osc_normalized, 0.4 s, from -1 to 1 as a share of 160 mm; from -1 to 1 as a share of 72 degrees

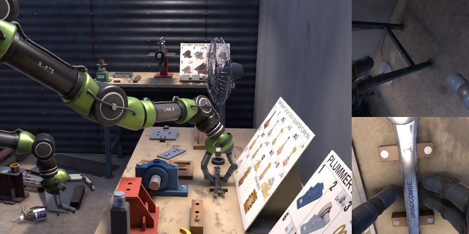R 714 47 826, 0 0 -100, -95 31 0, 28, tips 0 -23 145, 12 22 147, -12 22 147. L 283 244 711, 70 14 -70, -68 -19 -71, 80, tips 0 50 145, 12 -48 146, -12 -48 146. Base. Camera 287 -1050 1350, 24 93 -27, 97 -25 0

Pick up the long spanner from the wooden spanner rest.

[0.000, 0.000, 0.000, 0.000, 0.000, 0.000, 0.68, 0.000, 0.032, 0.000, 0.000, -0.032, 0.000, 0.000, -0.032, 0.000, 0.000, 0.000, 0.000, 0.000, 0.000, 0.000, -0.27, 0.000, 0.000, 0.000, 0.000, 0.000, 0.000, 0.000, 0.000, 0.000, 0.000, 0.000, 0.000]
